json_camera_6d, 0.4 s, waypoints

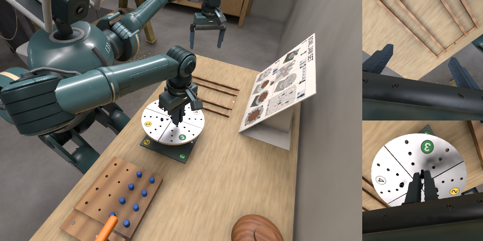R -11 -3 645, -5 67 74, -71 50 -50, 8. L 102 -315 843, -4 66 75, -99 8 -13, 106. Base. Camera 617, 5 -67 -75
{"right": {"position": [-0.011, -0.003, 0.645], "rotation": [0.704, 0.549, -0.450, -0.709, 0.501, -0.497], "gripper": 0.008}, "left": {"position": [0.102, -0.315, 0.843], "rotation": [0.148, 0.746, -0.649, -0.988, 0.084, -0.129], "gripper": 0.106}, "base": [0.000, 0.000, 0.000]}

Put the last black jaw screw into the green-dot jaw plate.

{"right": {"position": [-0.012, 0.001, 0.649], "rotation": [0.705, 0.548, -0.450, -0.708, 0.503, -0.496], "gripper": 0.000}, "left": {"position": [0.102, -0.315, 0.843], "rotation": [0.148, 0.746, -0.649, -0.988, 0.084, -0.129], "gripper": 0.106}, "base": [0.000, 0.000, 0.000]}
